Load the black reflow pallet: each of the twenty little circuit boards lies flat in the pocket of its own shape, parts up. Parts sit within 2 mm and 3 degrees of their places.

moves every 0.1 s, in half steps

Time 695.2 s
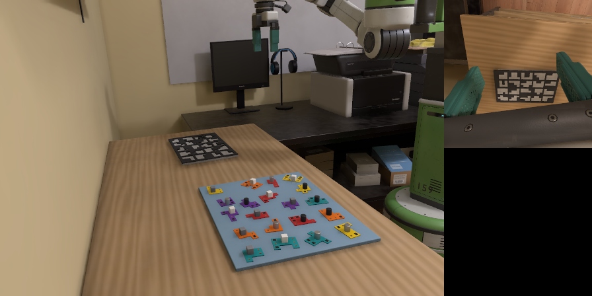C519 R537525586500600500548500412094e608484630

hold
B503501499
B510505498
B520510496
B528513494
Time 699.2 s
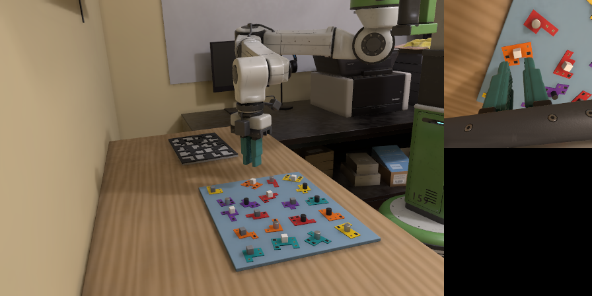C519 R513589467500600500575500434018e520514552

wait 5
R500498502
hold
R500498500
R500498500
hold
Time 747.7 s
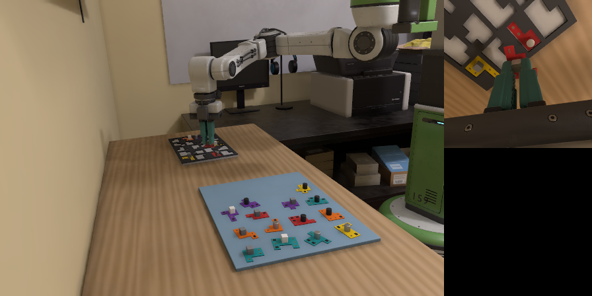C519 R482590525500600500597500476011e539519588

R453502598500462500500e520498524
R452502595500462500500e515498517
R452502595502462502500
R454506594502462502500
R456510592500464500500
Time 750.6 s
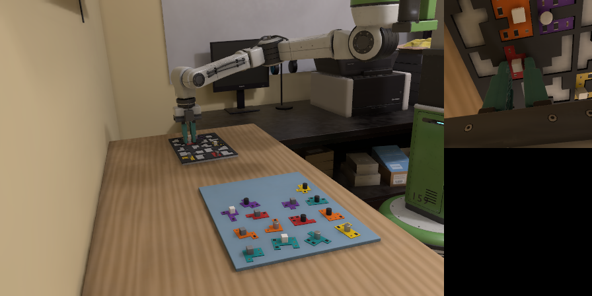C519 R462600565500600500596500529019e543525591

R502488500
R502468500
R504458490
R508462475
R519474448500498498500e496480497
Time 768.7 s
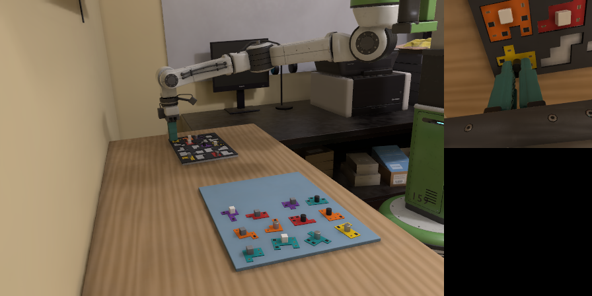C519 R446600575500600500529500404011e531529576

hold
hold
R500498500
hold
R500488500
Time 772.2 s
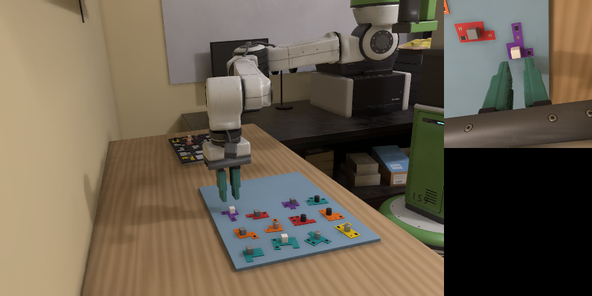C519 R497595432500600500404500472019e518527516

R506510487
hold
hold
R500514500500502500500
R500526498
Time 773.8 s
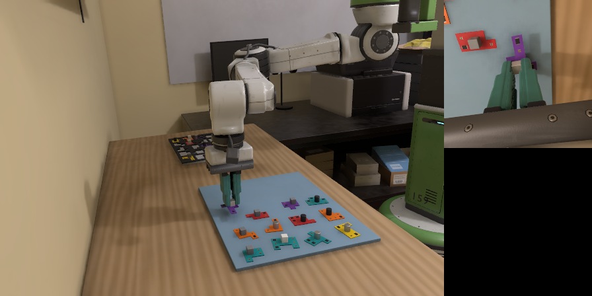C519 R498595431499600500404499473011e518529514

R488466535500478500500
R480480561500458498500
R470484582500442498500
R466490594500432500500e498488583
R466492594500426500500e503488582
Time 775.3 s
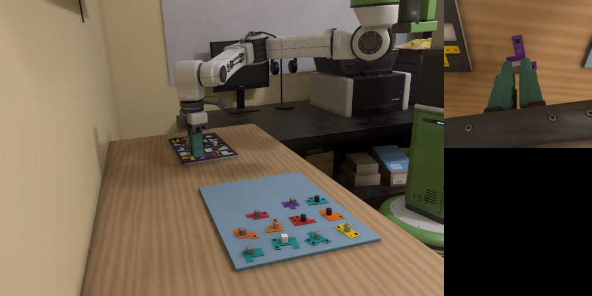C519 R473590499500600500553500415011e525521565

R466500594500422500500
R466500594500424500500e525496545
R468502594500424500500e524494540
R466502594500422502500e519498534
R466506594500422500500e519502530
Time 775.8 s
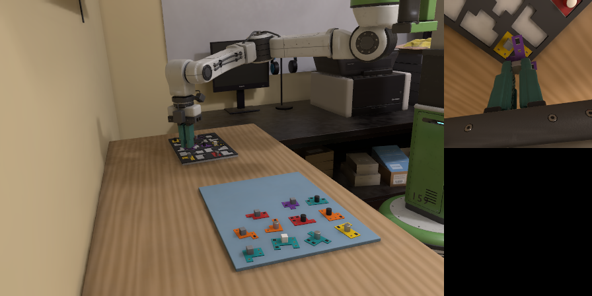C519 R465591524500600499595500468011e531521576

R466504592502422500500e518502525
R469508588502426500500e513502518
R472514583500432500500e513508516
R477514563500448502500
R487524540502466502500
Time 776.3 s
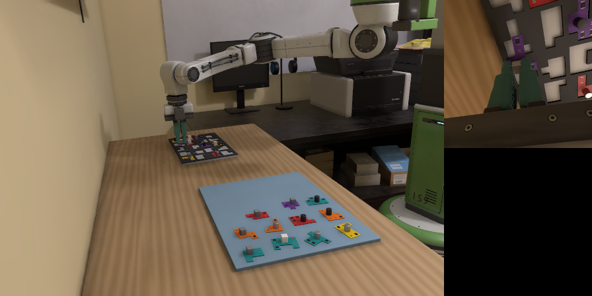C519 R458593543500600500598500521011e534522581

R493516519502482500500
R497504508500494500500
R500500500
hold
hold
hold
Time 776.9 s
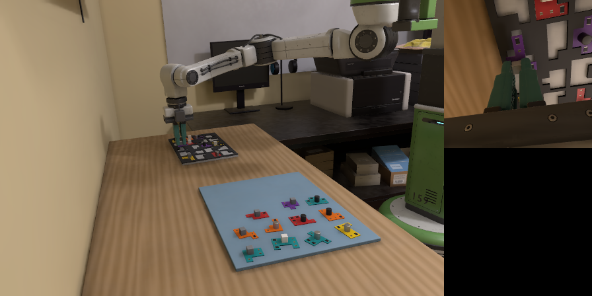C519 R457596545500600500596500529011e534524581

R500514500
R500526502
R500526502
R500516502
R500508500
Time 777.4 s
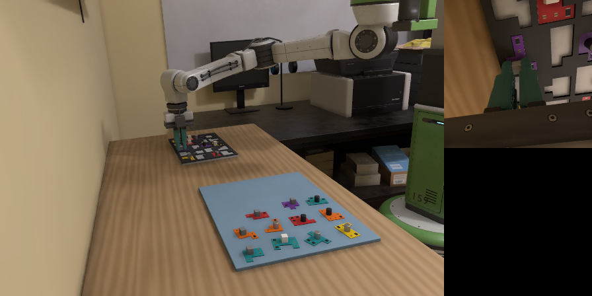C519 R457601546500600500596500529011e534527580

hold
hold
R500498500500500500510
R500498500500500500508
hold
hold
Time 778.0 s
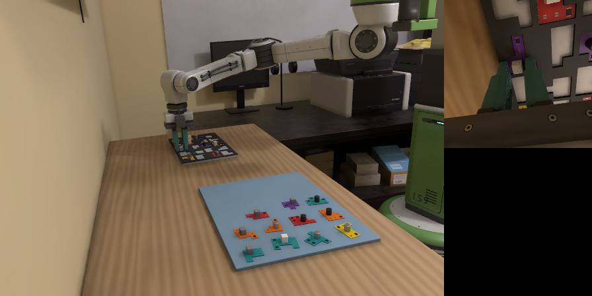C519 R457601546500600500596500529021e534527580

R500496500
R500478500
R502460498
R513458486500496500500e503468509
R524468467500490500500
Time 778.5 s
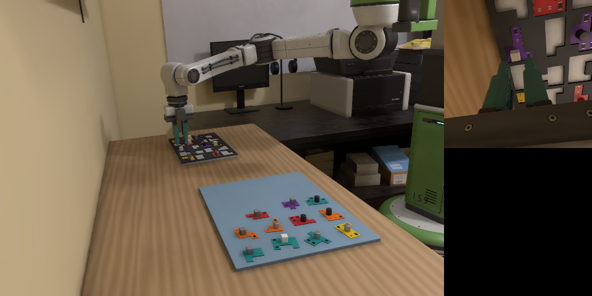C519 R458595544500600500595500530019e535523581

R542476442500482500500
R556482422500474500500
R564488411500468500500e498488500
R564492411500468500500
R565496412498468498500
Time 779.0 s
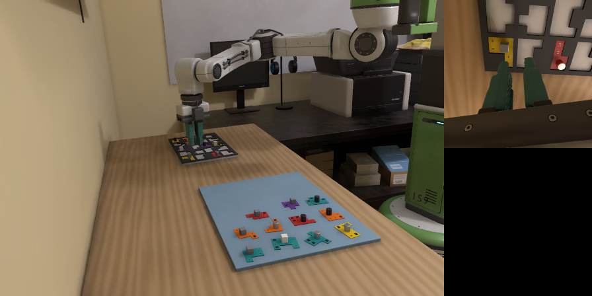C519 R473590523499600500585500553019e535520582

R566496410498466498500
R566498410500466500500e482496475
R565498412500466500500e479490470
R564498411500466500500
R564500411498468498500
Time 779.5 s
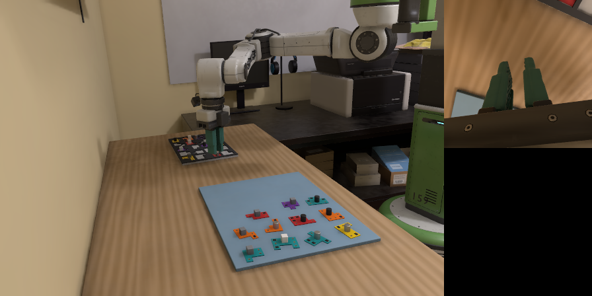C519 R490590499499600500564500577019e531519576

R563500411498468498500
R565500412500466500500e472498449
R566500410500466500500
R564500409500466500500
R564500411500466500500
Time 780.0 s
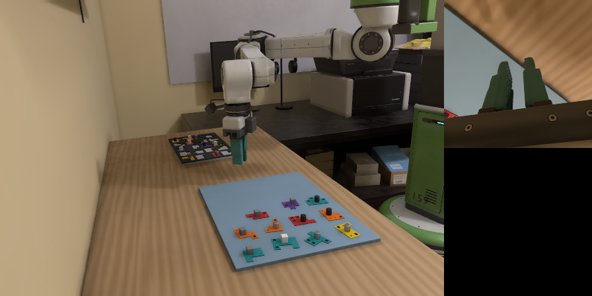C519 R507590476500600500538500592019e524520562

R565500412500468500500e475500429
R565502412498468500500e477502419
R564504411498466500500e480502415
R565506412500466500500
R565506412500468500500
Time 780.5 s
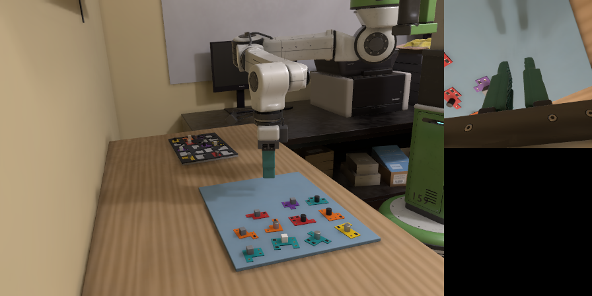C519 R524591453499600500509500600019e518521540

R561506415500468500500
R556512422500470498500
R542520440498478500500
R529524462498486500500e503514460
R513516482e502502478
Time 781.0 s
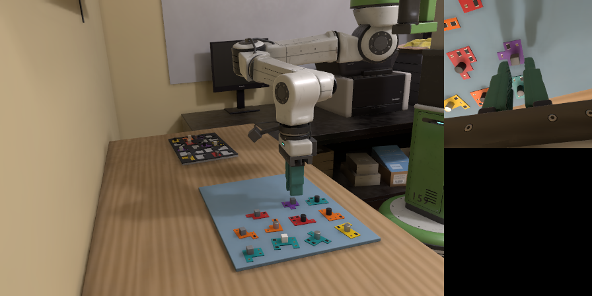C519 R535595437500600500489500599019e517525521

R505506495500498500500e501502494
Re500500498
hold
hold
hold
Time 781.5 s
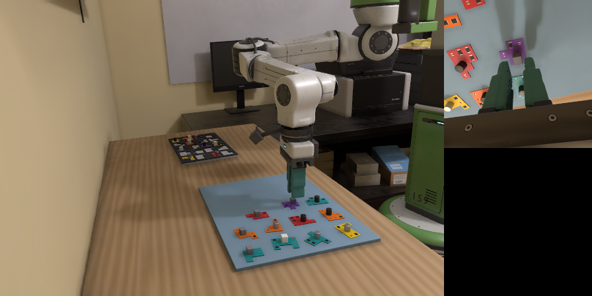C519 R535596437500600500488500599019e517524520

R500512500
R500524502
R500524502
R500514500
R500506498
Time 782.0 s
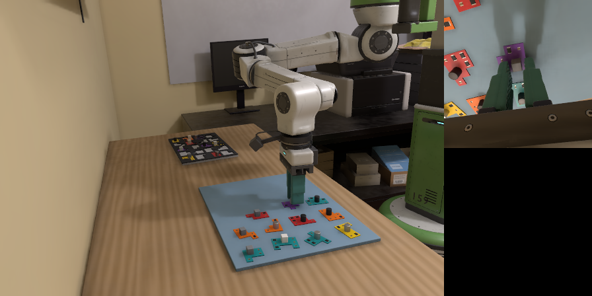C519 R535600437500600500489500599019e517527520

R500502500
hold
R500500500500500500488
hold
hold
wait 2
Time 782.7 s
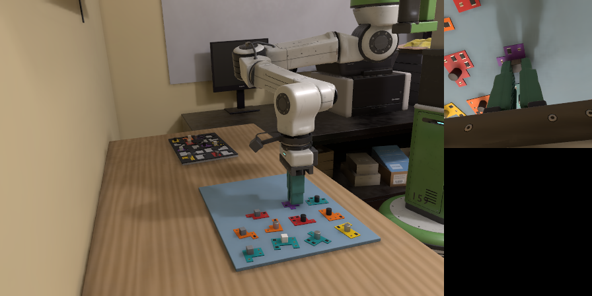C519 R535601437500600500489500599011e518527520

hold
R500486500500500500496
R500466500
R494456509500502500500
R488462524500508500500
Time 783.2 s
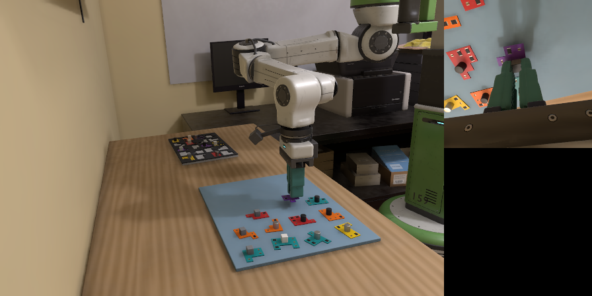C519 R535595437500600500489500599011e517524521

R472472546500516500500
R458482568500524500500e500482573
R449488585500530500500
R447492588500534500500
R447494588500536498500
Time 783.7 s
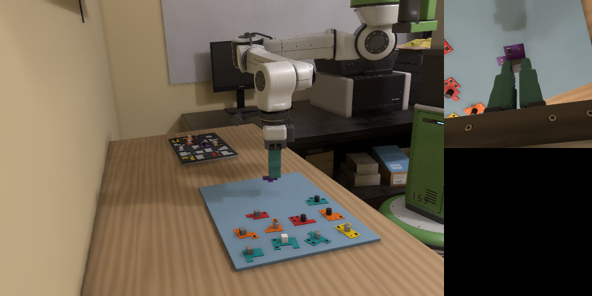C519 R524591455500600500511500599011e518521541

R445496588500536500500e518490586
R444498590502536500500
R446498590502536500500
R446498590500536500500
R447498588500536500500
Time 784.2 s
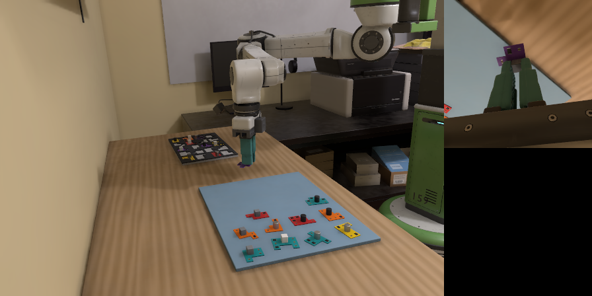C519 R510590478500600500543500590011e524520563

R445500588500538500500e532496566
R445500588500538500500e531490560
R446500590500536500500
R447502588502536500500
R447500588502536500500
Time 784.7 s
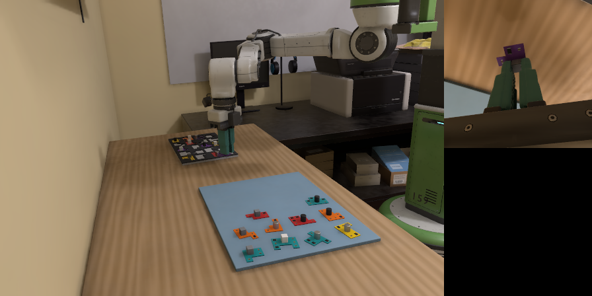C519 R495590502500600500571500571011e533520579

R445502588500536500500e528498539
R444504590500536500500e527500535
R447506588502536500500e521498530
R447508586502536502500
R450508583500534502500
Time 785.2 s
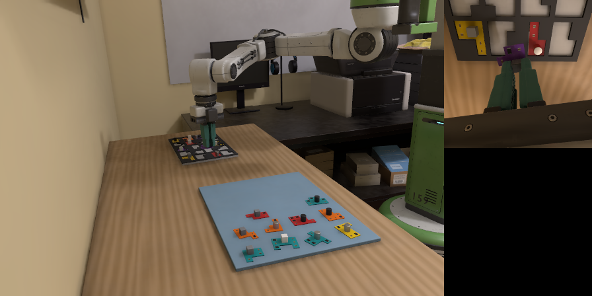C519 R481592525500600500590500544011e539520587

R458514570500528500500
R469522550500520500500
R484520526502512500500
R494510511
hold
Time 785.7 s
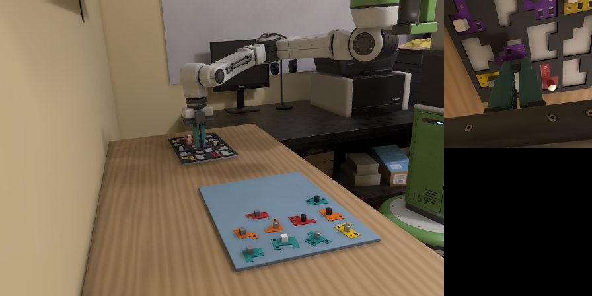C519 R474595536500600500596500529011e541523589

hold
hold
hold
R500512498e502502500
R500526498e497508495
R500526498
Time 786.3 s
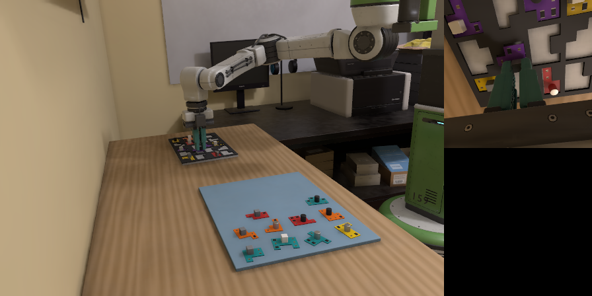C519 R474599536500600501596499529011e540524589

R500516500
R500506500
R500502500
hold
hold
R500498500498500500510
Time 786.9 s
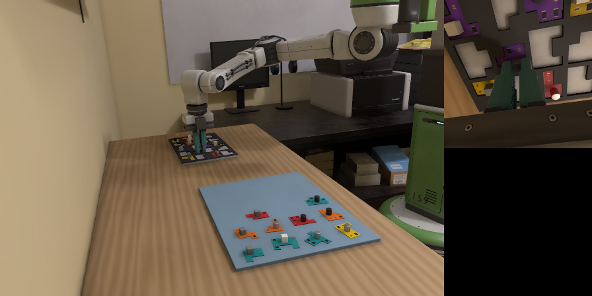C519 R474601536500600500596500529011e540525588

R500498500498500500508
hold
hold
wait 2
R500488500
R500468500
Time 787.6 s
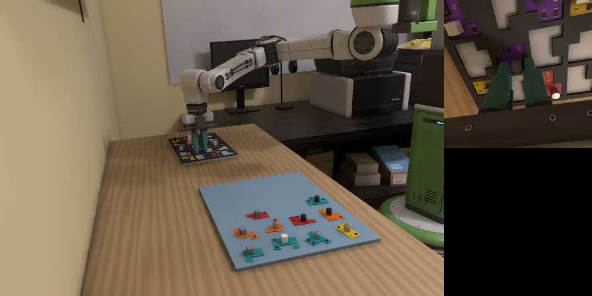C519 R474600536500600500596500529019e541525589

R504458490
R510462475
R519474448500502500500
R525482421e480486476
R532486404500502500500e468486462
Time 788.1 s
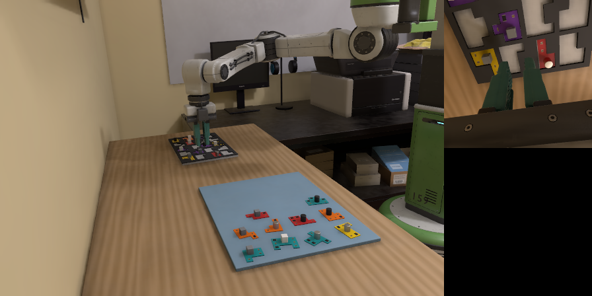C519 R478592526500600500596500528019e538521586

R535490398500502500500
R535494398500502500500
R533496398500504500500
R533498398e465498443
R535498398500502500500
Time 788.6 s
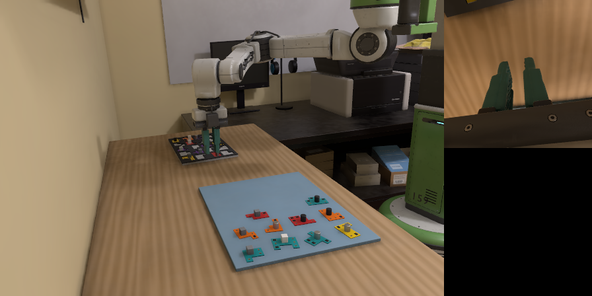C519 R486590499500600500597500526019e529520573

R535498398500502500500
R535498398500504500500
R535500398e471504428
R533500398498502500500e474502425
R533500398498502500500e475504417
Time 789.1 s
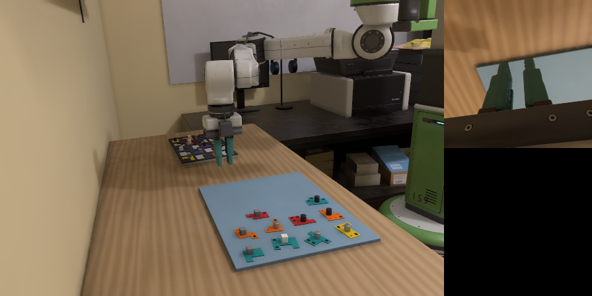C519 R495590473500600500597500523019e521521554

R535504400500504500500e479506417
R535500398e483508410
R533500398500502500500e487506407
R533504398e493506410
R535506400498502500500e497506408
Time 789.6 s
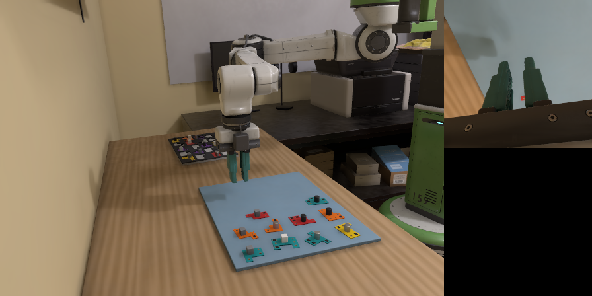C519 R504591446500600500598500521019e517523531

R535506402498504500500
R532510406500504500500
R525516421
R519522444
R511520469
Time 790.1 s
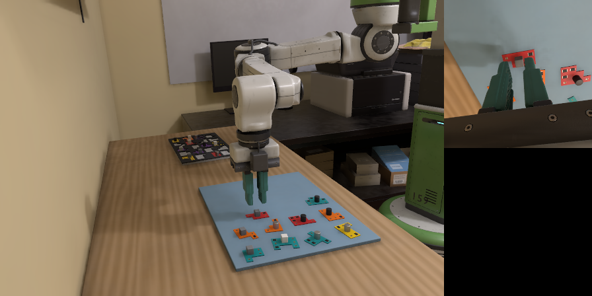C519 R512594425500600501598500519019e519526510

R504510487
hold
hold
hold
R500500502
R499504504
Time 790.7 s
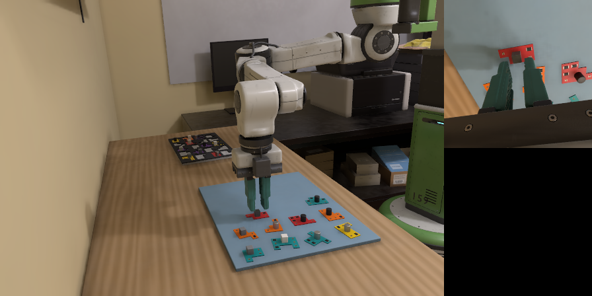C519 R512596423500600500598500519019e519528508

R499512504e500498502
R500520502
R500520500
R500516500
hold
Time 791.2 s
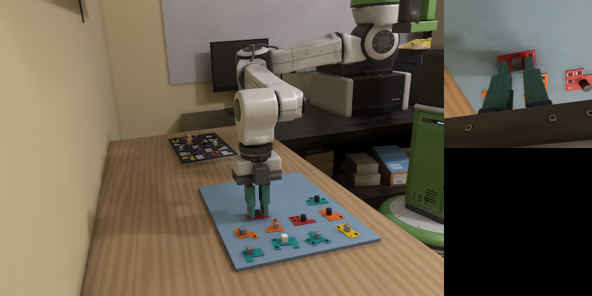C519 R512600423500600500598500519019e519529508

R500502500
R500500500500500500488
hold
hold
hold
hold
